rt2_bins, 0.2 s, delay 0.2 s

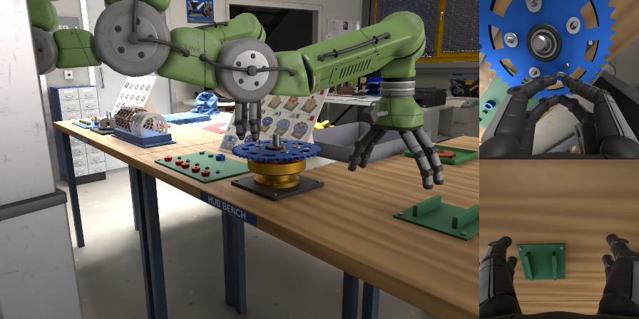R 459 -403 961, 0 -1 -100, 16 99 -1, 126, tips 19 -81 143, 18 80 143, -18 81 143, -18 -81 143. L 460 -22 996, 0 1 -100, -85 -53 0, 6, tips 18 11 146, 18 -11 145, -18 -6 145, -18 6 145. Base. Camera -272 -695 1183, 70 67 -25, 69 -72 -3

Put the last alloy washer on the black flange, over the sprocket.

0 128 128 128 128 128 128 0 128 128 128 128 128 128 128 128 128 128 128 128 128 125 128 126 128 131 255 128 128 128 128 128 128 128 128 128 128 128 128 128 128 128
